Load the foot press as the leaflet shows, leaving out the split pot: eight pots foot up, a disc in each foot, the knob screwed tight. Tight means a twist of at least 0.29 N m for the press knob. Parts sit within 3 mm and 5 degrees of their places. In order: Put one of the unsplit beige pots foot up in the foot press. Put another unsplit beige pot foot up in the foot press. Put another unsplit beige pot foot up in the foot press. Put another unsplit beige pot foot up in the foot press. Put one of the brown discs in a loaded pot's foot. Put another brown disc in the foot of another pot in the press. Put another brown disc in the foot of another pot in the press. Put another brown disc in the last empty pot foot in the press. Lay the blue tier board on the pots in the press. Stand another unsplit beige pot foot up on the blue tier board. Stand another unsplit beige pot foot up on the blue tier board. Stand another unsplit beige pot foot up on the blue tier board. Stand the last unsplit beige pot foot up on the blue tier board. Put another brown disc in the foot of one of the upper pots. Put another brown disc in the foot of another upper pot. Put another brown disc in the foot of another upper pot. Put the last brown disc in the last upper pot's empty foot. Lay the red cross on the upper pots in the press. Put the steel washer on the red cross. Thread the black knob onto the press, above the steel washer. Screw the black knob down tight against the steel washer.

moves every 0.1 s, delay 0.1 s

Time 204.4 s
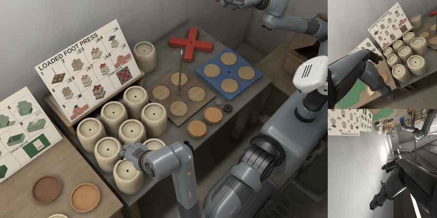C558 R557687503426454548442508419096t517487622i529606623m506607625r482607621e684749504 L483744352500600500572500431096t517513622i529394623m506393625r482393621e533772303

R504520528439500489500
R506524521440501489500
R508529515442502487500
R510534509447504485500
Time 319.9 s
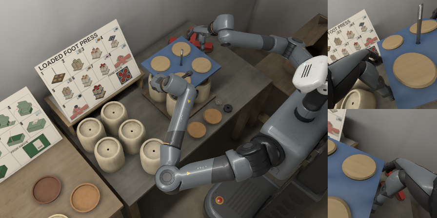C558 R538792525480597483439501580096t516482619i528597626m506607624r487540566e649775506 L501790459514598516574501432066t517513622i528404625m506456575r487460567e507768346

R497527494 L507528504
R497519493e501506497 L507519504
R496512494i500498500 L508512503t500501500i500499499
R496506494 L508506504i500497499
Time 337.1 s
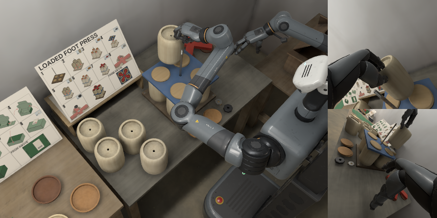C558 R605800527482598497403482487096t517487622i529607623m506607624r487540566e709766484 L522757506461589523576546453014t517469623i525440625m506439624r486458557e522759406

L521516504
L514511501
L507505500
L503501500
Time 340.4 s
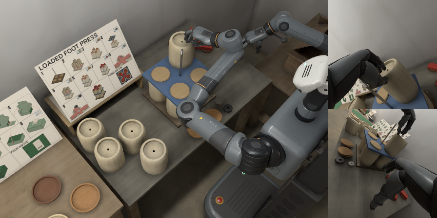C558 R605800527482598497403482487096t517487622i529607623m506607624r487540566e709766484 L533763508459588524575547453020t517472623i525436625m506434625r486457556e526762410

L483468491r500502507
L476474484r500501506
L470481479500499500500r500500504
L464491474500497500500r500500503e480501475
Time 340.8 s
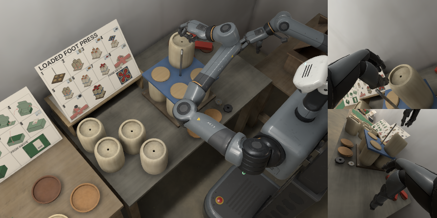C558 R605800527482598497403482487096t517487622i529607623m506607624r487540566e709766484 L525751503459588524575547453029t516476624i526430625m506431625r487460564e522757408

L461500471500495500500e479505470
L460508469500495499500e481509469
L461513468500495499500e483513466
L463517467500495500500e485513465
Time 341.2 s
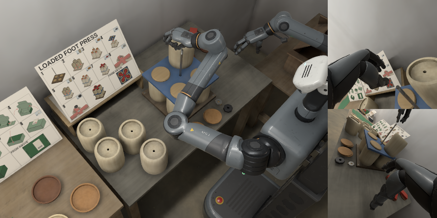C558 R605800527482598497403482487096t517487622i529607623m506607624r487540566e709766484 L508752490459588522578547458029t516476624i526430625m506431625r487460567e514759396

L466521466500495500500e488514465
L469525466500494500500e490516463
L472528466500494500500e493515463
L476531466499495500500e495515462
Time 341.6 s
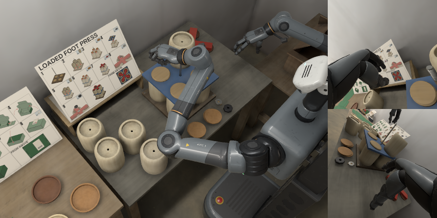C558 R605800527482598497403482487096t517487622i529607623m506607624r487540566e709766484 L494762475457588519581547465029t516476624i526430625m506431625r487460567e509766379

L479533466499495500500e498515462
L482535465500495499500e500513462
L484536465500495499500
L487536464500494500500
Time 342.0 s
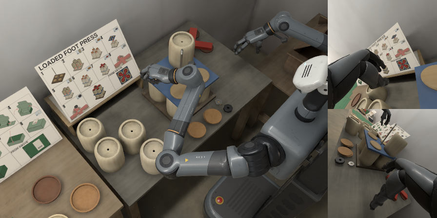C558 R605800527482598497403482487096t517487622i529607623m506607624r487540566e709766483 L485776460457589516584546471029t516476624i526430625m506431625r487460567e508772362

L489534463500494500500
L491533460499495500500
L492531458499495499500e508500458
L493529457500495499500e510496458
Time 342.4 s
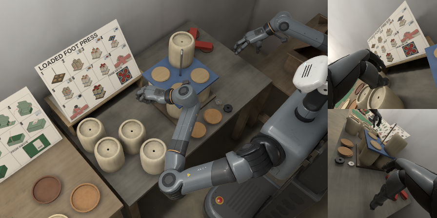C558 R605800527482598497403482487096t517487622i529607623m506607624r487540566e709766484 L481791443456589512586546477029t516476624i526430625m506431625r487460567e510776345

L494526457500495500500e511493460
L496523460499495500500e511491464
L497519466499496500500
L498513475500497500500
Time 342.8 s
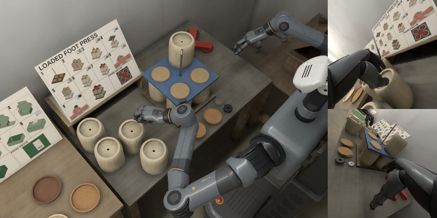C558 R605800526482598497403482487096t517487622i529607623m506607624r487540566e709766484 L479802425455589509587546483029t516476624i526430625m506431625r487460567e515774328

L499509483
L500504491500499499500
hold
L500500499499499500500
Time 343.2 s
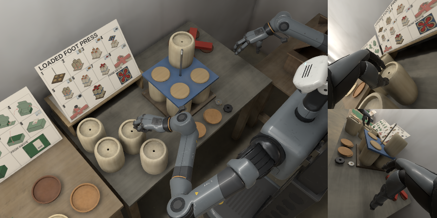C558 R605800527482598497403482487096t517487622i529607623m506607624r487540566e709766484 L478805419456589508588545485029t516476624i526430625m506431625r487460567e518771320

hold
hold
hold
L500508500
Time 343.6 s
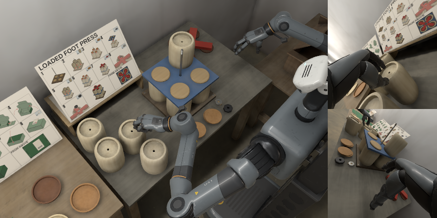C558 R605800527482598497403482487096t517487622i529607623m506607624r487540566e709766483 L478805419455589507588545486029t516476624i526430625m506431625r487460567e518771321

L500516500
L500518500
L500517500501500501500
L500515500
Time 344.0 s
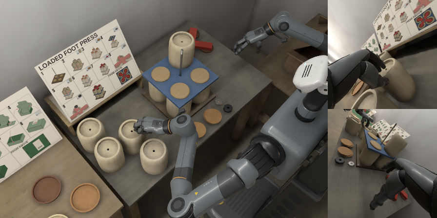C558 R605800527482598497403482487096t517487622i529607623m506607624r487540566e709766483 L478811419455589507588545486029t516476624i526430625m506431625r487460567e519773321

L501512500
L500507500
hold
hold
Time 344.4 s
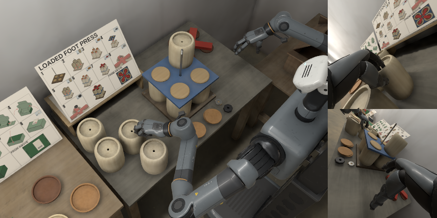C558 R605800527482598497403482487096t517487622i529607623m506607624r487540566e709766483 L478816419455589508588546486029t516476624i526430625m506431625r487460567e520776321

Lt500496500i500503500m500504500
Lt500494500i500505500m500506500
Lt500494500i500505500m500506500
Lt500499500i500505500m500506500
Li500505500m500507499
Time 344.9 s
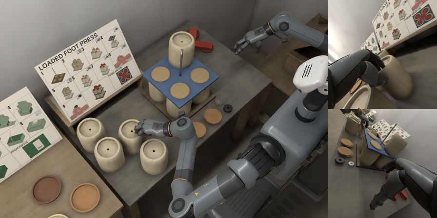C558 R605800527482598497403482487096t517487622i529607623m506607624r487540566e709766484 L478815419455589508588546486021t516472624i525435625m506435626r487460567e520776321

Li500505500m500508499
Li499505500m500508499
Li499506500m500508499
Li500500499m500509498
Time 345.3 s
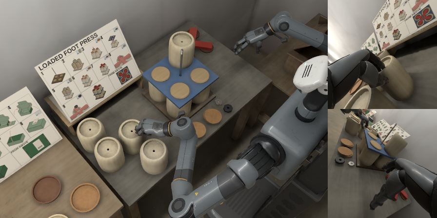C558 R605800527482598497403482487096t517487622i529607623m506607624r487540566e709766484 L478815419454588508587547486018t516473624i525440625m506438626r487460567e520776321

Lm500509498
Lt501496499i500503499m500505498
Lt501488497i499508499m500508496r500500499
Lt502482495i499512497m500512494r500500497
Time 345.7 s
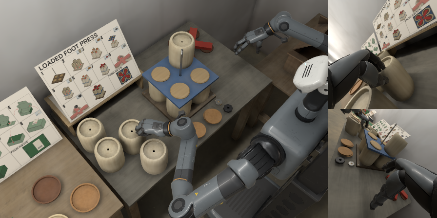C558 R605800527482598497403482487096t517487622i529607623m506607624r487540566e709766484 L478814419454588508587547486016t517473624i525440625m506440627r487460567e520776321

Lt502478493i499513495m500514493
Lm500513494r500500497
Lr500500497
Li499512496r500500497
Lr500500497
hold
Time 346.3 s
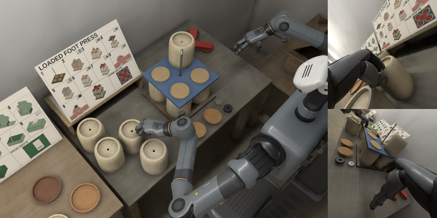C558 R605800527482598497403482487096t517487622i529607623m506607624r487540566e709766483 L478815419454589508587547486013t516470623i524442625m506441626r487460561e520776321

L501503499r500499497
L501500499e498495499
L500497500
L499490500r500499499
L500482501500500500500
